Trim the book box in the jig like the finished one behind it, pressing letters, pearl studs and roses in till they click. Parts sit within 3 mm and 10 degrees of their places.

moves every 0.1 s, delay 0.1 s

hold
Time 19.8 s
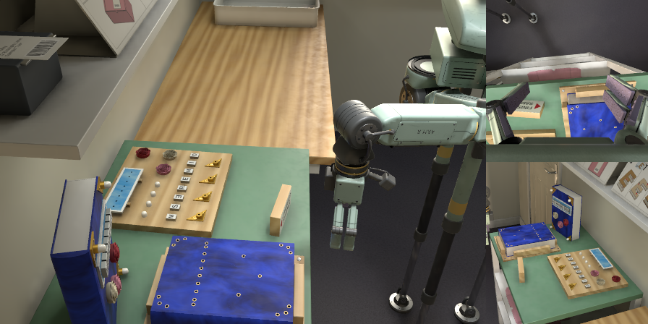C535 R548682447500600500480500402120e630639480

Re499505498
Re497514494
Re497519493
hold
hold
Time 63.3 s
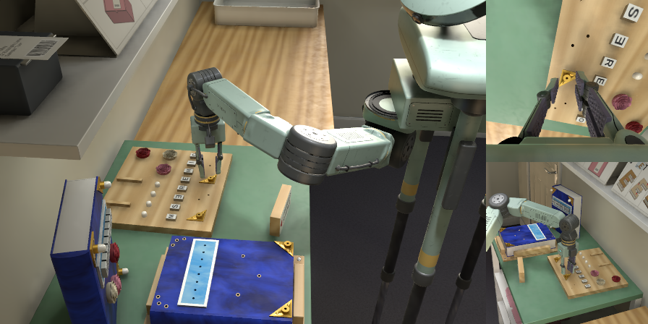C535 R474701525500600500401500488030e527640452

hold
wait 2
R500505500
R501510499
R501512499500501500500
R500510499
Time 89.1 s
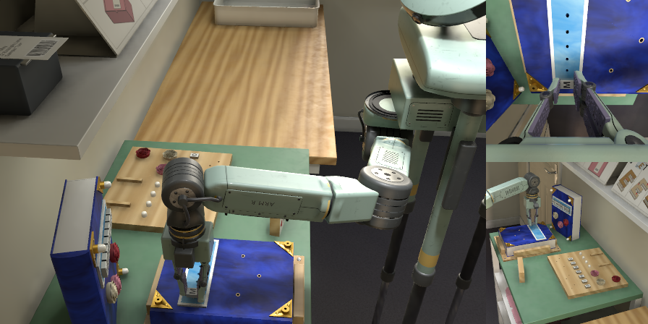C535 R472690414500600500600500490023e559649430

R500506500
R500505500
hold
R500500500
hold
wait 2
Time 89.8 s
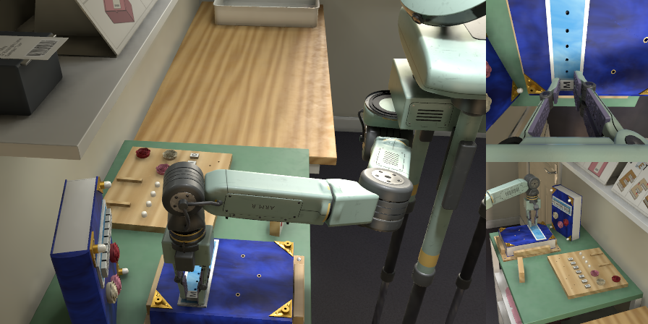C535 R472692414500600500600500490023e559649430

hold
hold
R500505500
R500510500
R500514500
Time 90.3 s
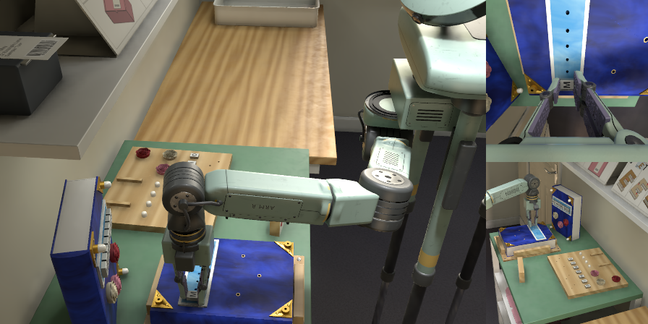C535 R472692414499600500600501490023e559650429

R500516500
R499516500
R499513500
R499506500
R499499500
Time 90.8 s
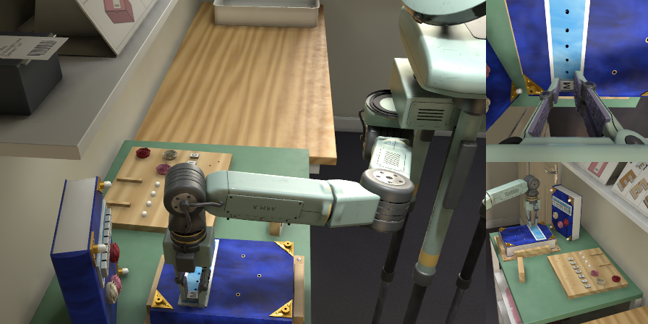C535 R472693414499600500600500490023e559650429

R499497500
hold
hold
R500500500500500500500
hold
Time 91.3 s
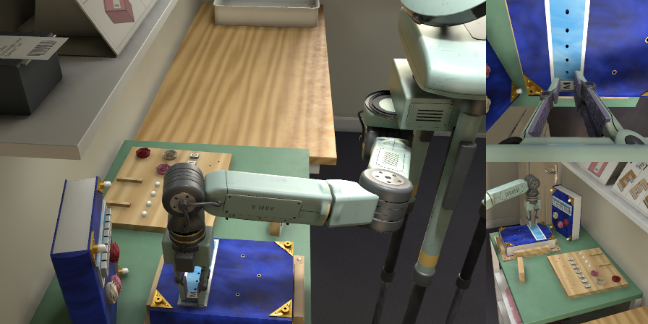C535 R472693414500600500600500490023e559650430

hold
hold
hold
R500500500
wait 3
R500500500500500500510
R500500500500500500508
hold
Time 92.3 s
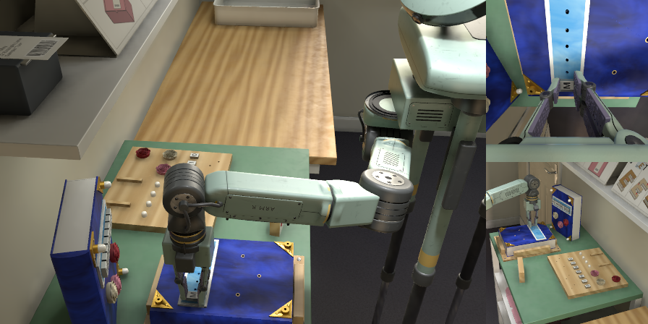C535 R472693414500600500600500490025e559650429

hold
hold
hold
R500488501
R499477506500500500503
R495476524
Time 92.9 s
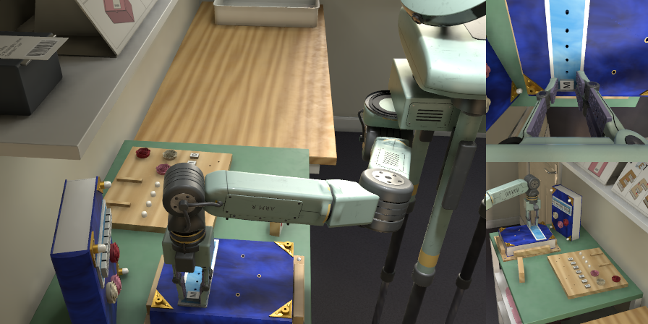C535 R472690414500600500600500490031e559647430

R492484543
R489491555
R489496557
R488499559501501500500
R489500557
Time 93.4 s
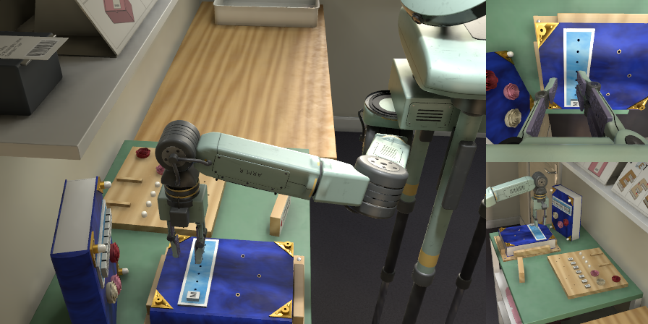C535 R467683442500600500599500490034e554643433

R489500557501501500500
R489500558
R489500558500501500500
R489500558
R488501558501501500500
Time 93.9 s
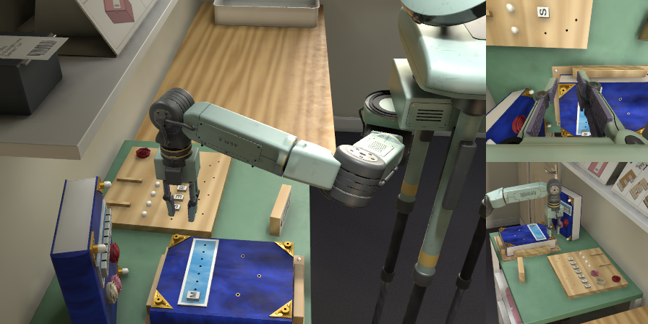C535 R462683470500600499599500488034e543641440

R489502557501501500500
R489508557
R490515553500501500500
R491526543
R494533530
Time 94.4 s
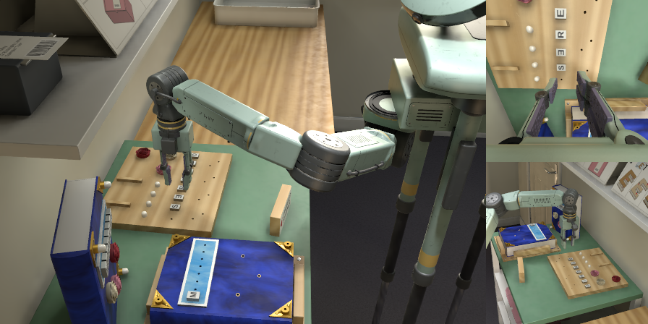C535 R456688499500600499599500487034e528641450

R497531516
R499522506501501501500
R500514502
R499508500
R500503500
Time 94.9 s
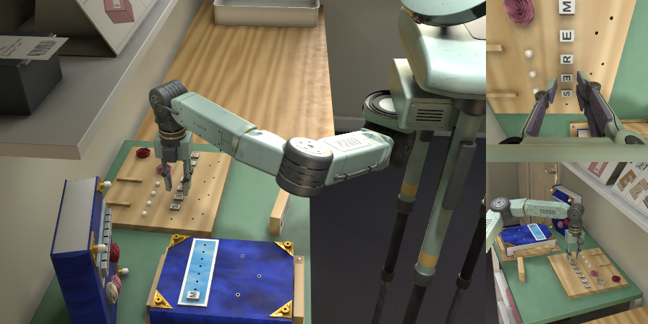C535 R455700506500600500599500486034e526646450

R500502500
hold
hold
hold
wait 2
R500506500
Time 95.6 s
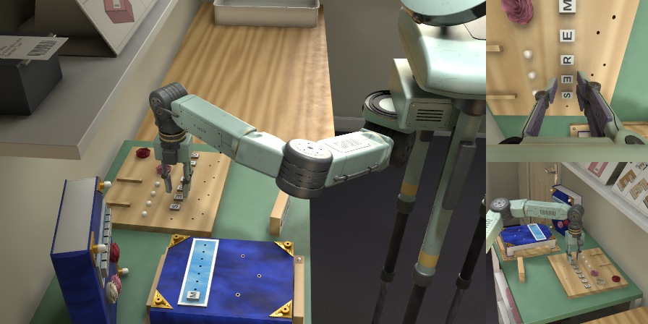C535 R455701506500600500599500486034e526647450

R500512500
R500514499
R500511500
R501506500
hold
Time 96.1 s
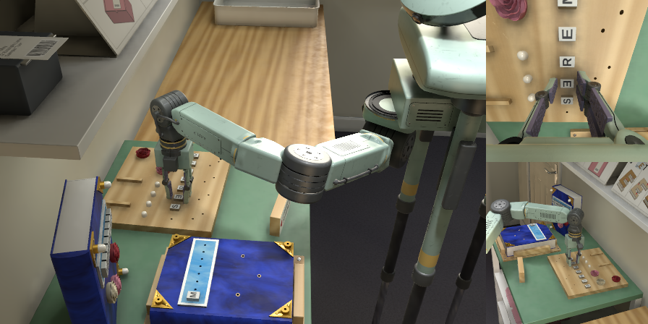C535 R455706506500600500599500486034e525649449

hold
R500500500500500500466
hold
hold
hold
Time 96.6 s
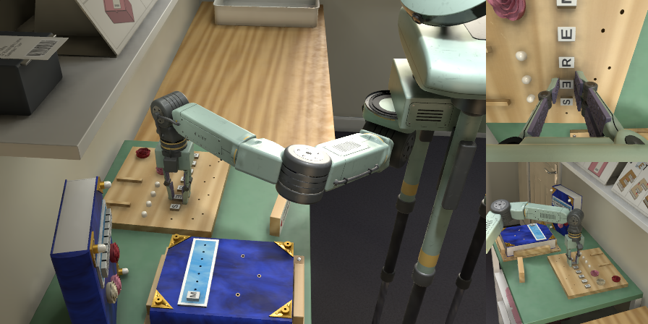C535 R455706506500600500599500486024e525649449

hold
hold
hold
hold
R500490500
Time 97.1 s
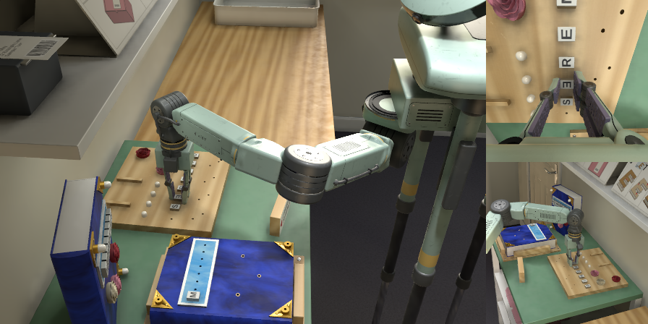C535 R455706506500600500599500486023e525649449

R500477499500498500500
R500462497500490500500
R501455493500481500500
R503456484500473500500
R506464475500467500500
